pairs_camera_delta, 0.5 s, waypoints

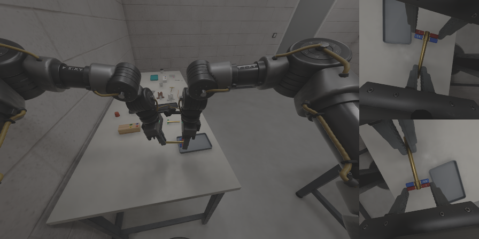R 22 94 522, -12 78 62, -1 -63 78, 53. L -71 94 519, 27 75 60, 2 62 -78, 9. Base. Camera 1376, 0 -78 -62

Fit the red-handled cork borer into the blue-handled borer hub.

R: position x=-1 y=+0 z=+0 grip=+19 | L: position x=+1 y=+0 z=+0 rotation rx=+0.0 ry=+0.1 rz=-0.1 grip=-9
